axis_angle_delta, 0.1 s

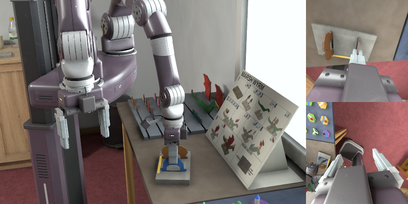R 166 -440 288, 0 0 -100, -71 -71 0, 94. L 311 -86 51, -1 0 -100, 13 -99 0, 4. Base. Camera 553 -1306 719, -23 91 -35, 97 23 -4

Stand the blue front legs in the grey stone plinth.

right position: 0.0 0.0 0.0; rotation: -0.92 -0.39 -0.03 0.1
left position: -0.1 0.0 -0.4; gripper: 0.0
base: 0.0 0.0 0.0
